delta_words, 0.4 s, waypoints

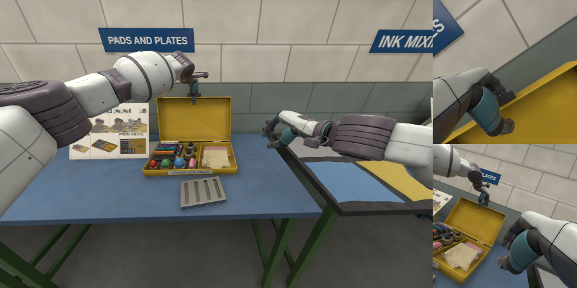R 192 238 473, -33 79 51, -12 -58 81, 25, tips 21 35 153, 30 81 154, 6 81 155. L -127 167 864, -2 92 38, 3 38 -92, 56, tips 21 -20 153, 30 -96 154, 6 -96 154. Base. Camera 1301, 0 48 88, 100 0 0

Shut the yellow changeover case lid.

R right 0 open 1t500500500i500501501m500500500 L up 4 near 12 tipaway 0 open 1t500500500i500500500m500500500 B500500500
